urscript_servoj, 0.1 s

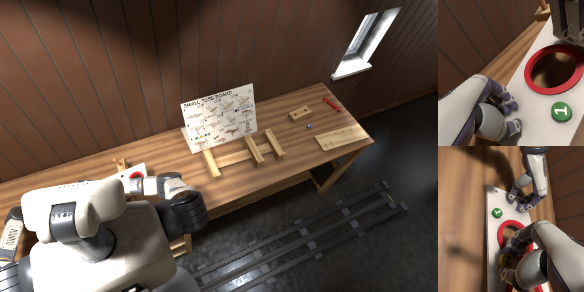R joints 39 4 -75 81 24 -71 18, 451 101 110, -3 -29 -96, 60 76 -25, 18, tips 15 28 124, 23 62 125, 6 59 125, -10 43 56, -22 42 51. L joints 18 33 -30 64 89 -43 -52, 535 242 40, -3 -29 -96, -80 58 -15, 14, tips 16 -32 124, 21 -61 125, 4 -62 125, -12 -62 121, -27 -64 109. Torso joints 901. Base. Camera -197 -142 1362, 47 -28 -84, -43 -90 6
servoj([0.6847, 0.0645, -1.3064, 1.4176, 0.4167, -1.2411, 0.3055]) # right
rq_move(208) # right
set_thumb([0.015, 0.028, 0.124]) # right
set_index([0.023, 0.062, 0.125]) # right
set_middle([0.006, 0.059, 0.125]) # right
set_ring([-0.010, 0.043, 0.056]) # right
set_little([-0.022, 0.042, 0.051]) # right
servoj([0.3055, 0.5767, -0.5199, 1.1235, 1.5460, -0.7445, -0.9163]) # left
rq_move(217) # left
set_thumb([0.016, -0.032, 0.124]) # left
set_index([0.021, -0.061, 0.125]) # left
set_middle([0.004, -0.062, 0.125]) # left
set_ring([-0.012, -0.062, 0.121]) # left
set_little([-0.027, -0.064, 0.109]) # left
set_torso([0.901])
set_base([0.000, 0.000, 0.0000])

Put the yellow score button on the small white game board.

servoj([0.7005, 0.0674, -1.3341, 1.4118, 0.4172, -1.2385, 0.3138]) # right
rq_move(248) # right
set_thumb([0.015, 0.044, 0.119]) # right
set_index([0.022, 0.056, 0.123]) # right
set_middle([0.006, 0.049, 0.120]) # right
set_ring([-0.011, 0.044, 0.056]) # right
servoj([0.3062, 0.5671, -0.5196, 1.1078, 1.5501, -0.7419, -0.9320]) # left
rq_move(218) # left
set_thumb([0.014, -0.033, 0.124]) # left
set_index([0.021, -0.062, 0.125]) # left
set_middle([0.003, -0.061, 0.125]) # left
set_base([0.000, 0.000, 0.0002])
